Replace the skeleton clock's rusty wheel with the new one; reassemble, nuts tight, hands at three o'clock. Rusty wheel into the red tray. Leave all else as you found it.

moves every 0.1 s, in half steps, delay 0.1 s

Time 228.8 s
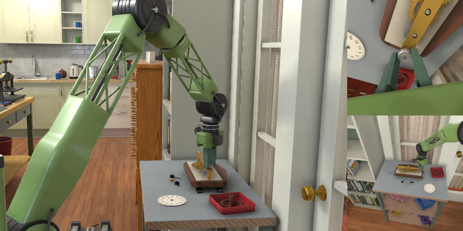C510 R536615610500600500574500567025e476476547

R500500500500578500500
R500500500500580500500
R500500500500580500500
R500500500500578500500
R500500500500578500500
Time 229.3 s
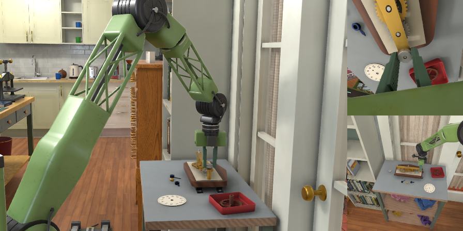C510 R536615610500600500600500498025e476476547

R500500500500578500500
R500500500500568500500
R500500500500538500500
R500500500500512500500
hold
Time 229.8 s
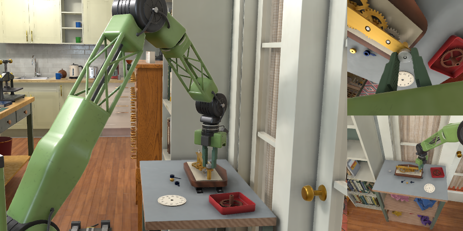C510 R536615610500600500584500446025e476476546

hold
R500500500500484500510
R500500500500466500506
R500500500500446500500
R500500500500428500500
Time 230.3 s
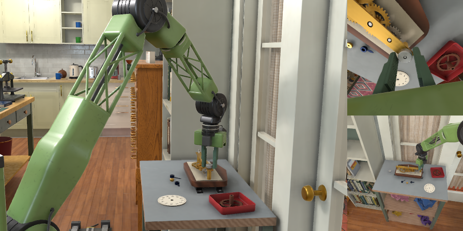C510 R536615610500600500592500462031e476476546

R500500500500422500500
R500500500500422500500
R500500500500420500500
R500500500500420500500
R500500500500422500500
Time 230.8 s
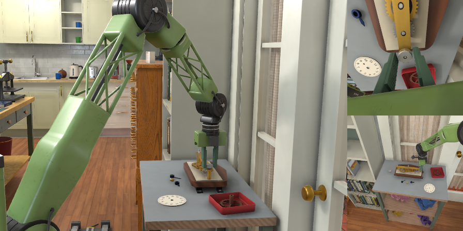C510 R536615610500600500593500535031e476476547

R500500500500422500500
R500500500500420500500
R500500500500420500500
R500500500500422500500
R500500500500422500500
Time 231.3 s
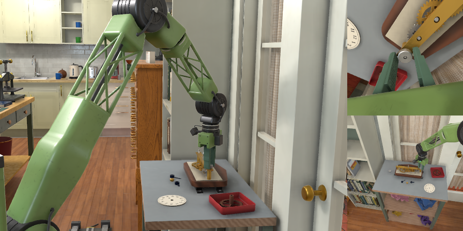C510 R536615610500600500543500590031e476476547

R500500500500422500500
R500500500500420500500
R500500500500420500500
R500500500500422500500
R500500500500422500500
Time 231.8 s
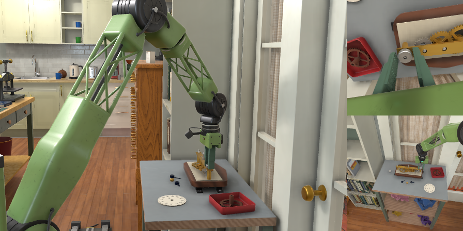C510 R536615610500600500469500595031e476476547

R500500500500420500500
R500500500500420500500
R500500500500422500500
R500500500500422500500
R500500500500422500500
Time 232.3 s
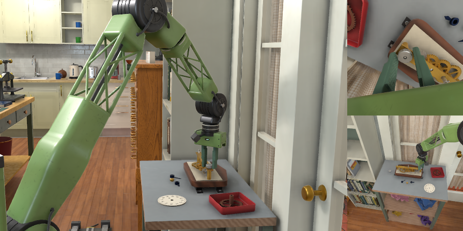C510 R536615610500600500412500548031e476476546

R500500500500420500500
R500500500500420500500
R500500500500422500500
R500500500500422500500
R500500500500420500500
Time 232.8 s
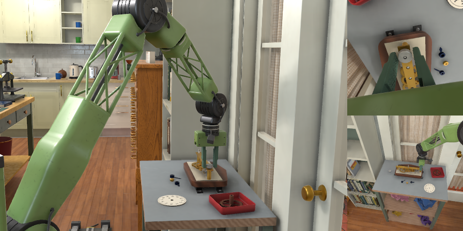C510 R536615610500600500403500474031e476476546

R500500500500420500500
R500500500500422500500
R500500500500422500500
R500500500500420500500
R500500500501420498500
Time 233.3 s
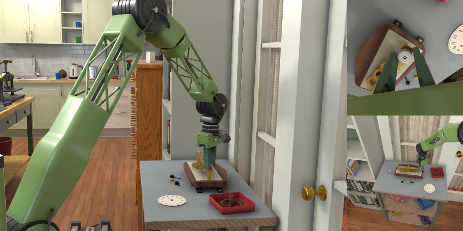C510 R536615610500600500448500414031e476476547

R500500500501422498500
R500500500500422500500
R500500500500422500500
R500500500500422500500
R500500500498420499500
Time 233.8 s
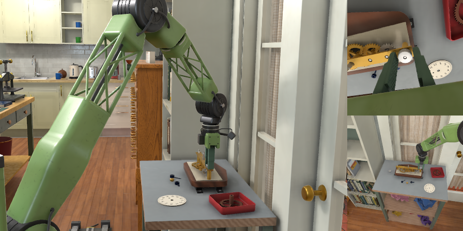C510 R536615610500600500521500402031e476475546

R500500500500440500480
R500500500500502500500
R500500500500556500500
R500500500500576500500
R500500500500580500500
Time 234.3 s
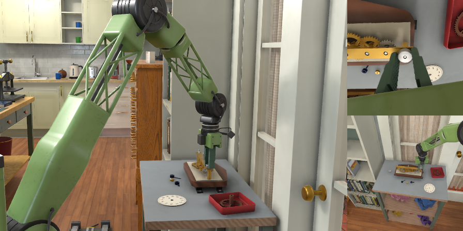C510 R536615610500600500527500404026e476476547

R500500500500580500500
R500500500500580500500
R500500500500578500500
R500500500500578500500
R500500500500578500500
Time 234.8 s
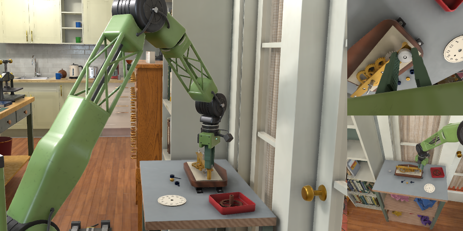C510 R536615610500600500453500412025e476476547

R500500500500578500500
R500500500500580500500
R500500500500580500500
R500500500500578500500
R500500500500578500500
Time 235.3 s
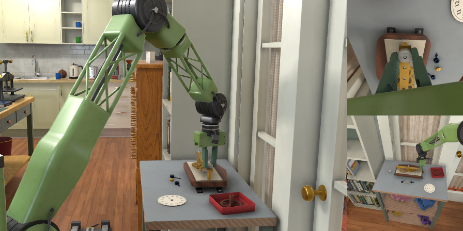C510 R536615610500600500405500469025e476476547

R500500500500578500500
R500500500500578500500
R500500500500578500500
R498500499500578500500
R498500499500580500500
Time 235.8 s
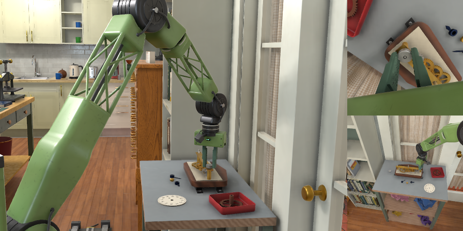C510 R536615610500600500409500542025e476476547

R498500499500580500500
R498500499500578500500
R498500499500578500500
R498500499500578500500
R498500499500578500500
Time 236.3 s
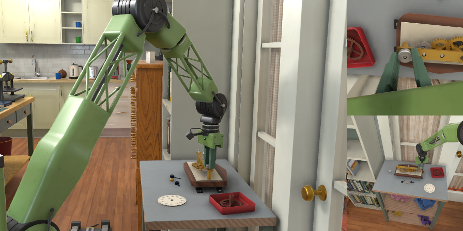C510 R536615610500600500463500593025e476476547

R498500499500578500500
R498500499500578500500
R498500499500578500500
R498500499500580500500
R500500500500580500500
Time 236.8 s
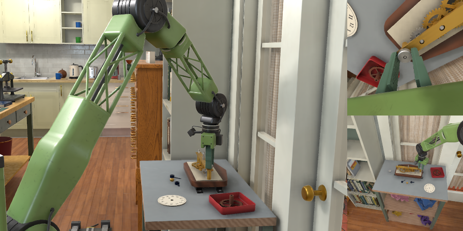C510 R536615610500600500537500593025e476476547

R500500500500578500500
R499500502500578500500
R499500502500578500500
R500500500500578500500
R500500500500578500500
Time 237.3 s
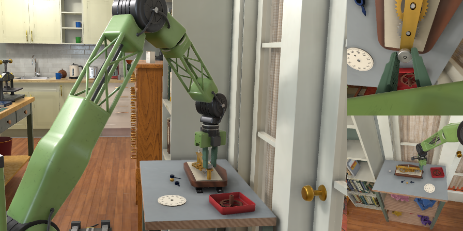C510 R536615610500600500591500542025e476476547

R500500500500578500500
R499500502500580500500
R500500500500580500500
R500500500500578500500
R500500500500568500500
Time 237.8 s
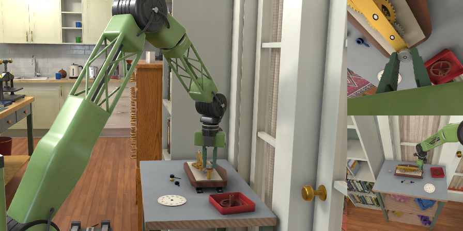C510 R536615610500600500595500468025e476476547

R500500500500538500500
hold
hold
R500500500500484500510
R500500500500466500506
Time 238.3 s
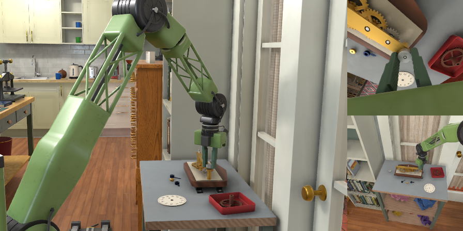C510 R536615610500600500585500448025e476476547

R500500500500446500500
R500500500500430500500
R500500500500422500500
R500500500500420500500
R500500500500420500500
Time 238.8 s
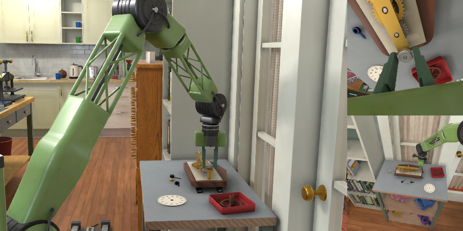C510 R536615610500600500600500506031e476476547

R500500500500422500500
R500500500500422500500
R500500500500422500500
R500500500500420500500
R500500500500420500500
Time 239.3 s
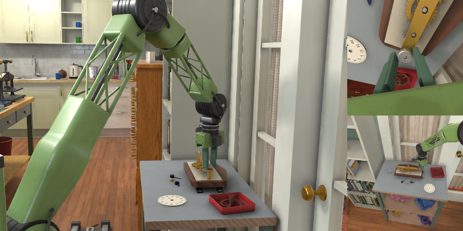C510 R536615610500600500569500573031e476476547

R500500500500422500500
R500500500500422500500
R500500500500420500500
R500500500500420500500
R500500500500422500500
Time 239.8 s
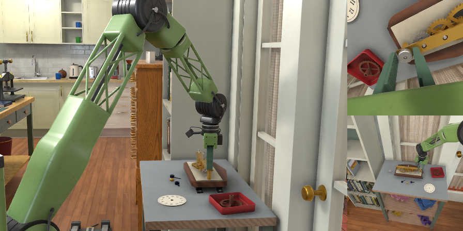C510 R536615610500600500499500600031e476476546

R500500500500422500500
R500500500500422500500
R500500500500420500500
R500500500498420499500
R500500500498422499500
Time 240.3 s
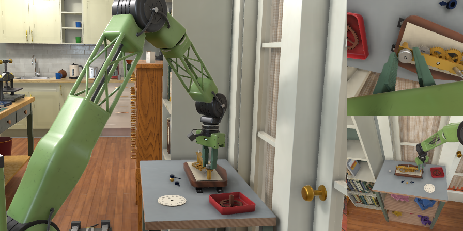C510 R536615610500600500430500572031e476476546

R499500502500422500500
R500500500500420500500
R500500500500420500500
R500500500500422500500
R500500500500422500500
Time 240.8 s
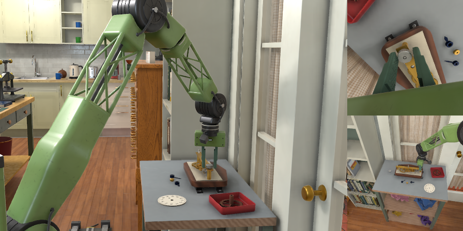C510 R536615610500600500400500504031e476476547

R500500500500422500500
R500500500500420500500
R500500500500420500500
R500500500500422500500
R500500500500422500500
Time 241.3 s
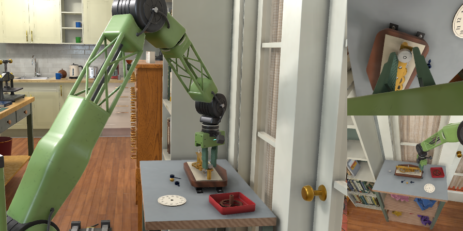C510 R536615610500600500425500434031e476476547

R500500500500420500500
R500500500500420500500
R500500500500422500500
R500500500500422500500
R500500500500422500500
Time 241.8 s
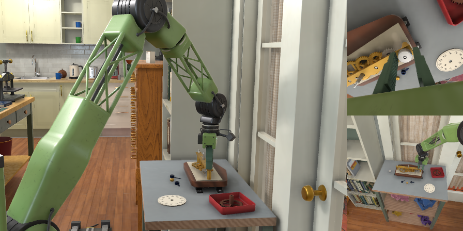C510 R536615610500600500491500400031e476476547

R500500500500420500500
R500500500500420500500
R500500500500442500480
R500500500500502500500
R500500500500556500500
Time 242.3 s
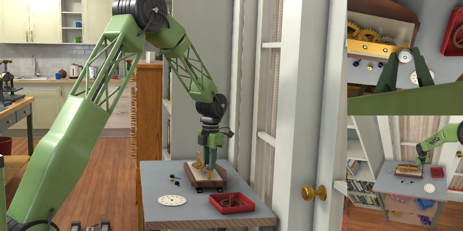C510 R536615610500600500550500414026e476476547

R500500500500576500500
R500500500500578500500
R500500500500580500500
R500500500500580500500
R500500500500578500500
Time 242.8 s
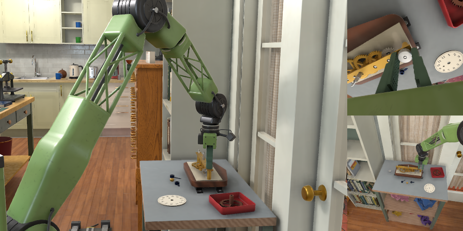C510 R536615610500600500481500402025e476476547

R500500500500578500500
R500500500500578500500
R500500500500578500500
R500500500500578500500
R500500500500578500500
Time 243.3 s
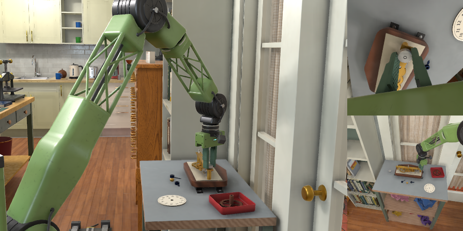C510 R536615610500600500419500442025e476476547

R500500500500580500500
R500500500500580500500
R500500500500578500500
R500500500500578500500
R498500499500578500500
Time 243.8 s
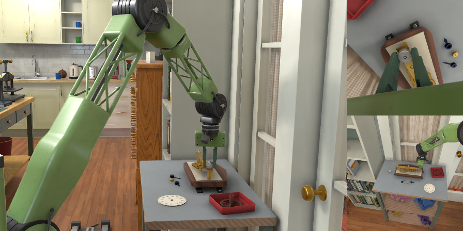C510 R536615610500600500401500513025e476476547

R498500499500578500500
R498500499500578500500
R498500499500580500500
R498500499500580500500
R498500499500578500500
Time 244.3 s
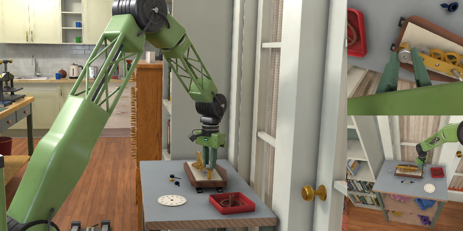C510 R536615610500600500437500578025e476476547

R498500499500578500500
R498500499500578500500
R498500499500578500500
R498500499500578500500
R498500499500578500500
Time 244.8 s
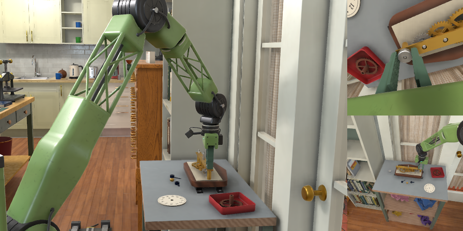C510 R536615610500600500507500600025e476476547

R498500499500578500500
R500500500500580500500
R500500500500580500500
R499500502500578500500
R499500502500578500500
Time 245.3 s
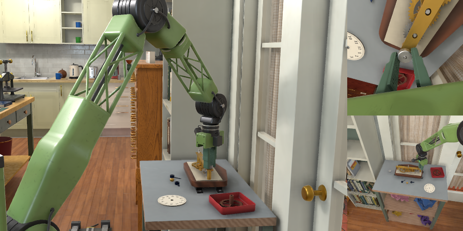C510 R536615610500600500574500567025e476476547

R500500500500578500500
R500500500500578500500
R500500500500578500500
R499500502500578500500
R499500502501580498500
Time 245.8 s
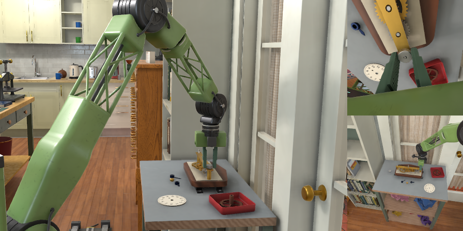C510 R536615610500600500600500499025e476476547

R500500500501580498500
R500500500500568500500
R500500500500538500500
hold
hold
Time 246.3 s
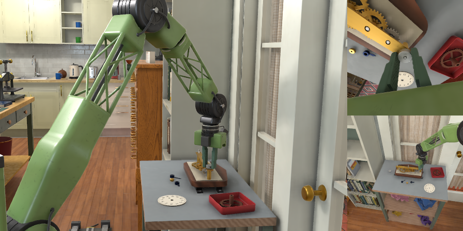C510 R536615610500600500585500447025e476476547

R500500500500486500510
R500500500500468500507
R500500500500446500500
R500500500500430500500
R500500500500424500500
